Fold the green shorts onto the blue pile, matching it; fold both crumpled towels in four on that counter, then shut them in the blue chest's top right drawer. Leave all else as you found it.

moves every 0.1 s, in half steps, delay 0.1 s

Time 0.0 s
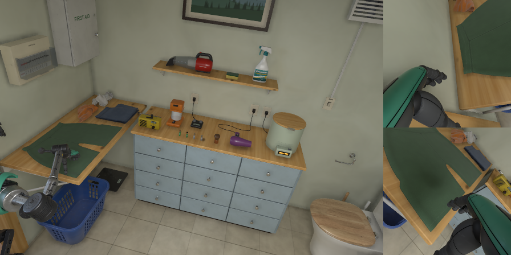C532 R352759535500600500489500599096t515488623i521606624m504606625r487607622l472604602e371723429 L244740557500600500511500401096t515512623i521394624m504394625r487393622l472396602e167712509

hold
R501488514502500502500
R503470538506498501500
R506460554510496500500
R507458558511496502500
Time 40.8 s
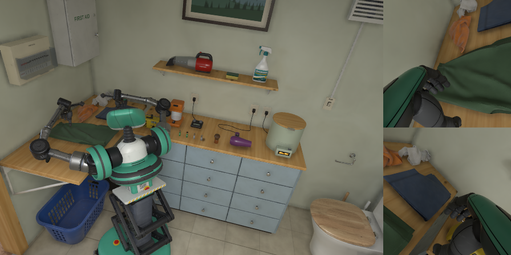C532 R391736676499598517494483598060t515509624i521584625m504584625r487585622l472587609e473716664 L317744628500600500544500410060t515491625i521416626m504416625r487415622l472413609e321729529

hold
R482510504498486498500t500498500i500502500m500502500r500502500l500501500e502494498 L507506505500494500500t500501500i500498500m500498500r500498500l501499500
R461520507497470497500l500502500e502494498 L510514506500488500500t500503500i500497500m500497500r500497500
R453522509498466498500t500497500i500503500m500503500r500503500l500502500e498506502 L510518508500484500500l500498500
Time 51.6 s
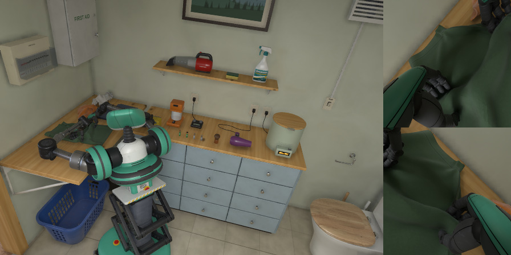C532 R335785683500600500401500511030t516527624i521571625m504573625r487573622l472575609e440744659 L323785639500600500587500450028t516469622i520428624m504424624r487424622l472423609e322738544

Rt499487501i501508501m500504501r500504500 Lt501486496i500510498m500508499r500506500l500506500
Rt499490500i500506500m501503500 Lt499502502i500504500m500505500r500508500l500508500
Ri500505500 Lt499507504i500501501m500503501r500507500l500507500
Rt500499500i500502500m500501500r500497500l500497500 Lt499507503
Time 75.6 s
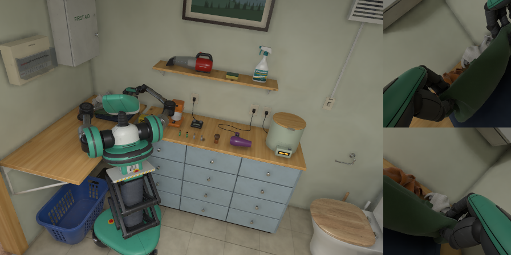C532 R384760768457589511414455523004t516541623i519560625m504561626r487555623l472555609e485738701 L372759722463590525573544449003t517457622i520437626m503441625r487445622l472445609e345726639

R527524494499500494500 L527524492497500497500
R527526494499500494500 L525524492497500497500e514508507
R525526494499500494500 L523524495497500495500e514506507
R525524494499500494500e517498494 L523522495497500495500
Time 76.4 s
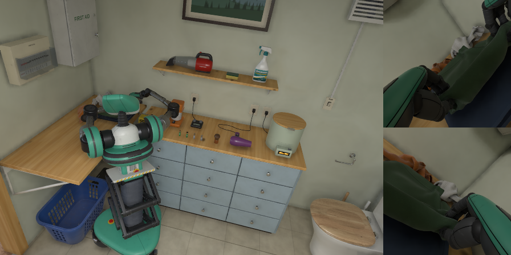C532 R393769766463592510411461523004t516541623i519559625m504561625r487555623l472555609e492739698 L381769720468592522576539447003t517457622i520438626m503441625r487445622l472445609e350731642

L502500498500500498500
hold
L500498498
R502500500
R504506499 L503504497
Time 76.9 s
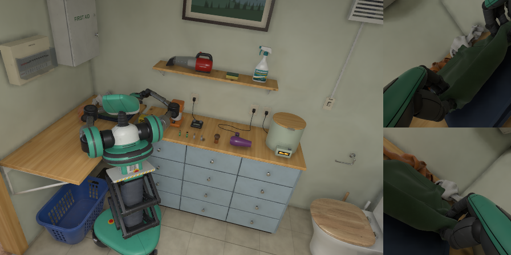C532 R393769765463592510411462523004t516541623i519559625m504561625r487555623l472555609e492739698 L381769720469593522576538447003t517457622i520438626m503441625r487445622l472445609e350731642

R506512499 L505512497
R506514499500500502500 L505514497
R506512501 L506514499
R506514499500500502500 L506516499
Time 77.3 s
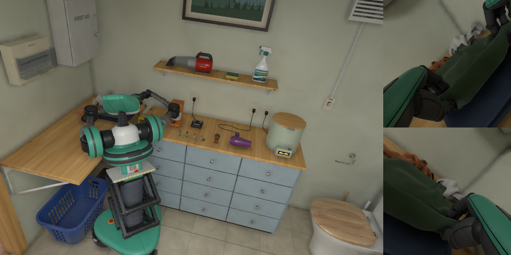C532 R394772765462592510411461523004t516541623i519559625m504561625r487555623l472555609e493741698 L383772720469592522576538447003t517457622i520438626m503441625r487445622l472445609e351732642

R506514499500502502500 L505516497
R506514499 L507514496
R506514499500500502500 L507514496
hold
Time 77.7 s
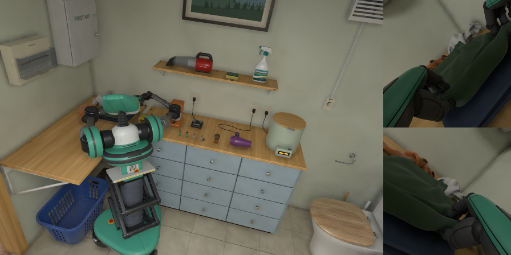C532 R395775765461592510412460523004t516541623i519559625m504561625r487555623l472555609e495743697 L384775720469592522576538447003t517457622i520438626m503441625r487445622l472445609e351734643

L500506500498500498500
hold
hold
hold
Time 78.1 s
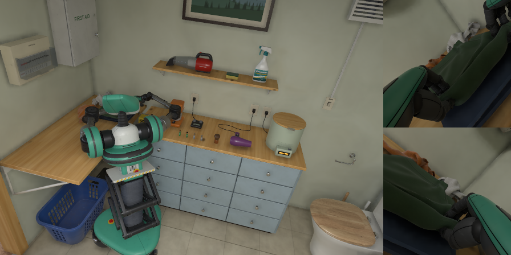C532 R396776765460591510412459523004t516541623i519559625m504561625r487556623l472555609e495743697 L384775720469593522576538447003t517457622i521438626m503441625r487445622l472445609e351734643

R500502502500500498500t503528486i501482493m500489496 L500504498t502475487i500522492
R500502502499500496500t502524489i501484494m500491496 L500504498497498497500t501479490i500520493m501508497
Rt501517493i500488496m500493497r500500499l500502500 L502504498t500485494i499516495m501506498r500500499l500498500
R502500500499500496500t499504499i499496499m500497499r500503499l500505500 L502504498497500497500t498498499i498508497m500502499r500497499l500494500
R504500499499500496500t498492501i500503500m500502500r500507499l500507500 L503502497497500497500t497509502i499500499m500497500r500492499l500492500
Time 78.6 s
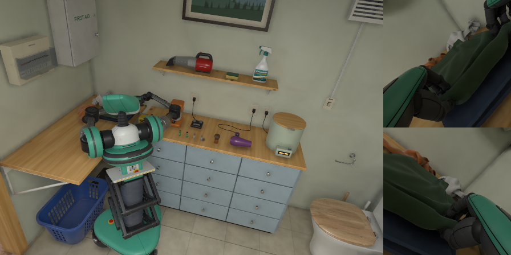C532 R396776765463592510411462523007t516538624i521559625m504561626r487558622l472558609e494742697 L384775719471594520577535447007t518461623i521438626m504440625r487443622l472441609e351735643

R504498499499500496500t498493501i500502500m500500499r500505499l500506500 L503500495497500497500i499502499m500499500r501495500
R506498499499502496500t498489500i500507500m500504499r500507500l500508500 L503500495497500497500t497512501i500497499m500494500r501492500l500492500
R506496499499502496500t499494500i500503500m500501499r500502500l500503500 L503498495497500497500t498507500i500500499m500497500r500498500l500497500
R506496499499500496500t499491500i500508500m501506500r500506500l501507500 L505498497t499508500i500494500m500492500r500494500l500493500
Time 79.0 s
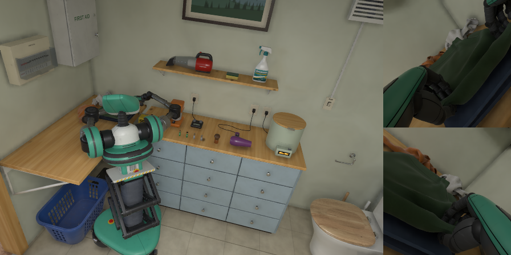C532 R397776765465593509410464524022t515528624i521564625m504565625r487564621l472566609e495741697 L385775719473594518578533446021t515472625i521436625m504436625r488435622l472434609e351735643

R506498499t500498500i500503500m501504500r500503500l501503500 L505498497499500496500t500501500i500497500m500496500r500498500l500498500
R506498499500500498500t501496500i500506500m501508500r500507500l500507500 L507498496497500497500t500504500i500492500m501491500r500493500l500493500
R505496497499500496500t501499500i500502500m500502500r500503500l500503500 L507498496497500497500t500501500i500496500m501495500r500497500l500497500
R507496496t500495500i500505500m499504500r500506500l500507500 L507496496t500506500i500492499m500492500r500494500l500493500
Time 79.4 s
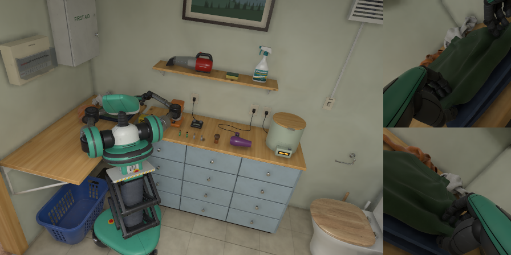C532 R399775764468594509409467524033t515523624i521570625m505572625r487570621l472572609e495741697 L387775718475595517579530446034t514476625i521428625m505427625r488429622l472428609e351735643

R508498498499500496500t500498500i500502500m499501500r500503500l500503500 L505496497500500498500t500503500i500496499m500499500r500498500l500497500
R508496498499500496500t500494500i500506500m500505500r500506500l500506500 L507496496497500497500t501507500i500494500m499497500r500494500l500494500
R507496496499500496500t500498500i500502500m500501500r500502500l500502500 L507496496497500497500t501504500i500499501m500499500r500497500l500497500
R509496496499500494500t500495500i500504500m500504500r500504500l500504500 L509496496497500495500t500505500i500499501m500497500r500495500l500496500
